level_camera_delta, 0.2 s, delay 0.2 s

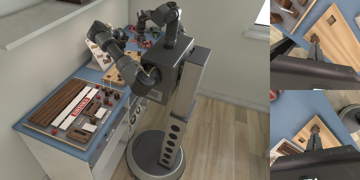R 67 826 1515, -1 100 0, 61 1 -79, 4. L -92 813 1132, 0 100 0, -15 0 99, 4. Base. Camera 948, 2 67 74, 100 -3 0

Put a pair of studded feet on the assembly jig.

R500500500500500500496 L500511499500503500496 B500500500
